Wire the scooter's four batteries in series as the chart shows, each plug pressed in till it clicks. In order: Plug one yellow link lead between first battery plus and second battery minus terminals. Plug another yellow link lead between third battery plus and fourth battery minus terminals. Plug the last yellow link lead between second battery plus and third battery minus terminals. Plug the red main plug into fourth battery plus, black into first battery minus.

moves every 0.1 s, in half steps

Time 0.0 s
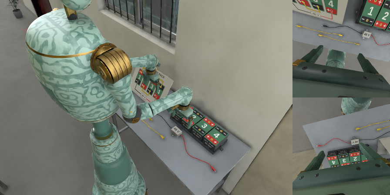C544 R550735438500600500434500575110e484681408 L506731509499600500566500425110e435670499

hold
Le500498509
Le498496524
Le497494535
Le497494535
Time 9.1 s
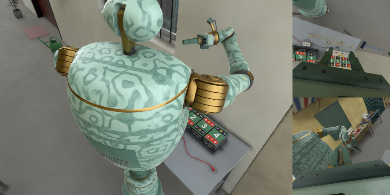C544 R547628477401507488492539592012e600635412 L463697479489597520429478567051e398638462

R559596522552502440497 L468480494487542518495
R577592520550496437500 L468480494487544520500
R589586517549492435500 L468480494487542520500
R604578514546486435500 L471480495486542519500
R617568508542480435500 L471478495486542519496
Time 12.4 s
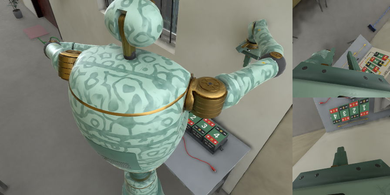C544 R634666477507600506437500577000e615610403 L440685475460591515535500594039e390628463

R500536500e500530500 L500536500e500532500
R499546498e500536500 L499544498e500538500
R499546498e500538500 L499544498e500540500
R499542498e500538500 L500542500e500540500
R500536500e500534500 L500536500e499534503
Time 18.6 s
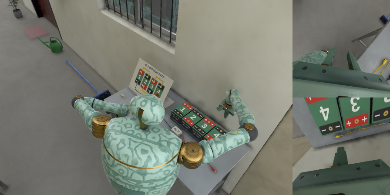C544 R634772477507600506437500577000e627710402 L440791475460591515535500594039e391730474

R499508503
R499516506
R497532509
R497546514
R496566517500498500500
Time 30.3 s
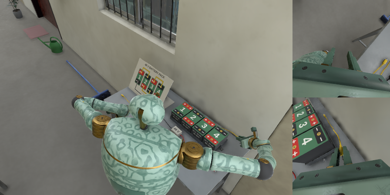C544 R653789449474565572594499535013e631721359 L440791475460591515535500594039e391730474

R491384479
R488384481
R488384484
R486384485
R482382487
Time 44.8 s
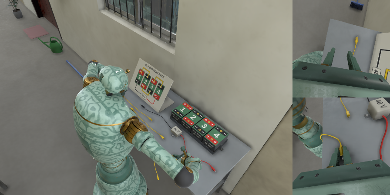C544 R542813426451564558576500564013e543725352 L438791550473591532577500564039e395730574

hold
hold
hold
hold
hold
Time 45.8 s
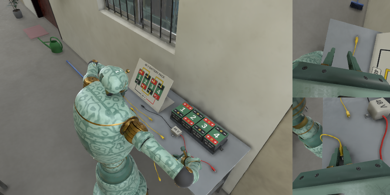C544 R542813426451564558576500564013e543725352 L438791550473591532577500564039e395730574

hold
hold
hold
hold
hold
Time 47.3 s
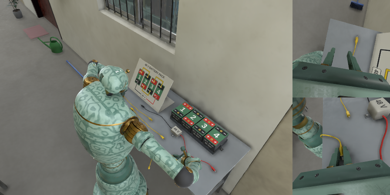C544 R542813426451564558576500564013e543725352 L438791550473591532577500564039e395730574

hold
hold
hold
hold
hold
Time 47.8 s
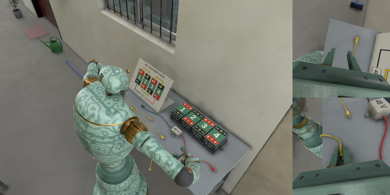C544 R542813426451564558576500564013e543725352 L438791550473591532577500564039e395730574

hold
hold
hold
hold
hold
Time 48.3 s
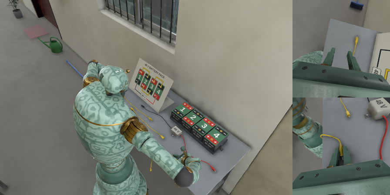C544 R542813426451564558576500564013e543725352 L438791550473591532577500564039e395730574

hold
hold
hold
hold
hold
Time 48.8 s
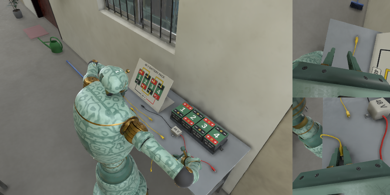C544 R542813426451564558576500564013e543725352 L438791550473591532577500564039e395730574

hold
hold
hold
hold
hold
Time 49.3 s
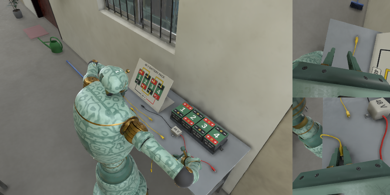C544 R542813426451564558576500564013e543725352 L438791550473591532577500564039e395730574

hold
hold
hold
hold
hold
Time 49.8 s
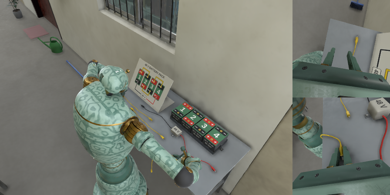C544 R542813426451564558576500564013e543725352 L438791550473591532577500564039e395730574

hold
hold
hold
R499494502
R497488505
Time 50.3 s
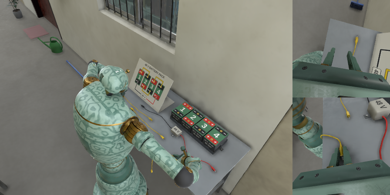C544 R542813426451564558576500564013e543725351 L438791550473591532577500564039e395730574

R493482510
R490474515
R485466524
R478460534
R470456543
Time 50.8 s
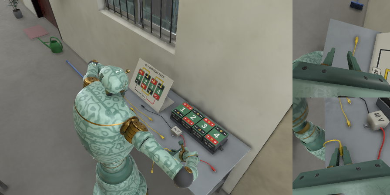C544 R538805432451565558576500564013e542722350 L438791550473591532577500564039e395730574

R466452552
R460450558
R457448565
R456446567
R453446568
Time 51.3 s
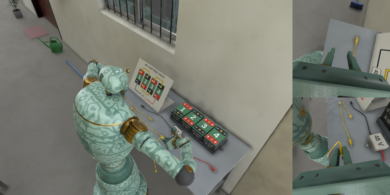C544 R528793447451565558576500565013e544723352 L438791550473591532577500564039e395730574

R456446567
R457446565
R457444565
R458442566
R461440565e535514557
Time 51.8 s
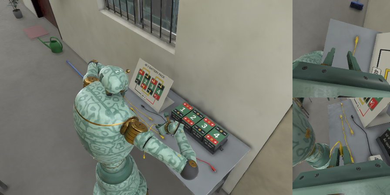C544 R516777466451565558576500565013e551728362 L438791550473591532577500564039e395730574

R462438564e537508563
R465436563
R469434558
R474428558
R479426557
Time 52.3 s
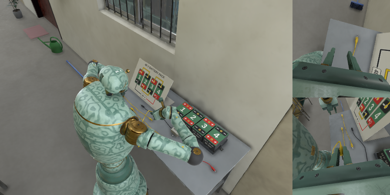C544 R508760482451565558576500565013e560729380 L438791550473591532577500564039e395730574

R486422556
R493422553
R502426548
R511432544
R521440538e507468538
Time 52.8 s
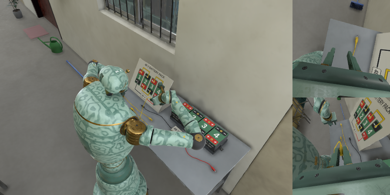C544 R508741495451565558576500565013e565723398 L438791550473591532577500564039e395730574

R526452532
R526466527
R523478521
R518488514
R510494507
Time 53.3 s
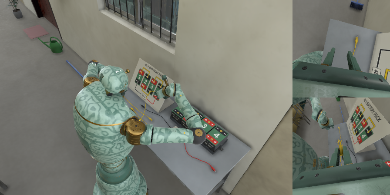C544 R514734501451565558576500564013e565719403 L438791550473591532577500564039e395730574

hold
R500498500
hold
hold
hold
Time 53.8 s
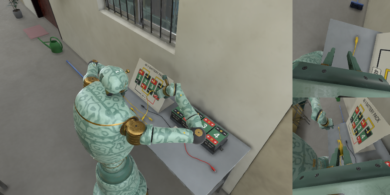C544 R514734501451564558576500564013e565718403 L438791550473591532577500564039e395730574

R492498498500498500500
R481496497500494500500
R468492492500490500500
R458488489500486500500
R452486488500484500500
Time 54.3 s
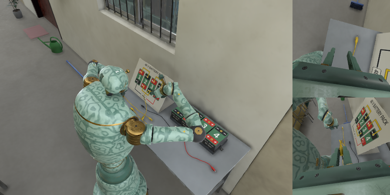C544 R508732499446565554571500570013e565718406 L438791550473591532577500564039e395730574

R452486488500482500500
R456484486500484500500
R461484484500486500500
R473484483500490500500
R479484484500492500500
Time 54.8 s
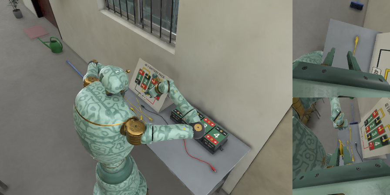C544 R498728496440565547562500578013e565716410 L438791550473591532577500564039e395730574

R484484487502492501500
R486484488
R487486486499496502500
R485492485500496500500
R485500485500496500500
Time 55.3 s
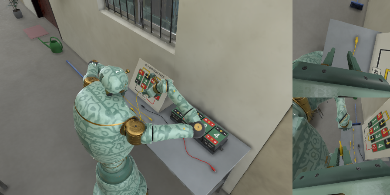C544 R494726492438564545558500581013e565715411 L438791550473591532577500564039e395730574

R484506483
R485510481500498500500
R490514481500498500500
R498518483
R508520481
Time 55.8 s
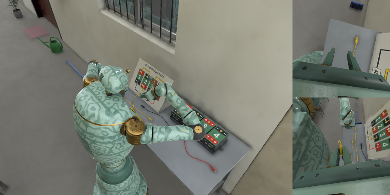C544 R492729488437564544557500582013e565717408 L438791550473591532577500564039e395730574

R524520472
R539522460
R548526448
R553532442
R551538441
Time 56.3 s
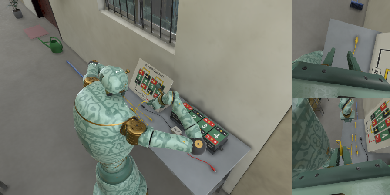C544 R504736476437564544558500582013e564721389 L438791550473591532577500564039e395730574

R550544440
R550554440498502499500
R550562440498504499500
R551568438498504499500
R551572437498504499500
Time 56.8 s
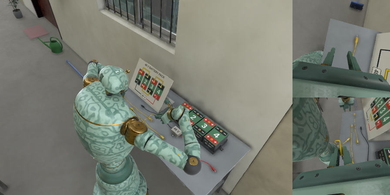C544 R517752460438564546560500580013e554723365 L438791550473591532577500564039e395730574

R551574438500506500500
R550574440500508500500
R547574441498508499500
R544576442498508499500
R542580441498510499500
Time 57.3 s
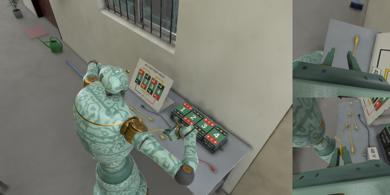C544 R529772445441564550565500576013e543718351 L438791550473591532577500564039e395730574

R542580441499510497500
R541578445499510497500
R537578447498510499500
R536582449498510499500
R535582451498510499500
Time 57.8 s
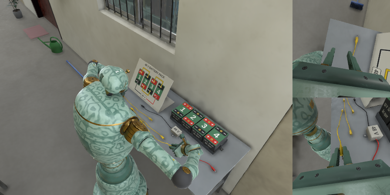C544 R539793431446564555572500570013e540717348 L438791550473591532577500564039e395730574

R532582452498508499500
R530576457500508500500
R524562463500506500500
R521546468499504497500
R518534475499504497500
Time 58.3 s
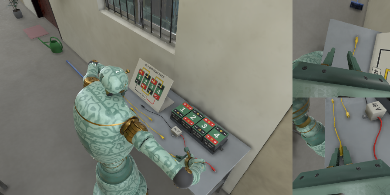C544 R546810421450564558575500566013e542722350 L438791550473591532577500564039e395730574

R516526479
R513518484
R507510490
R503506495
hold
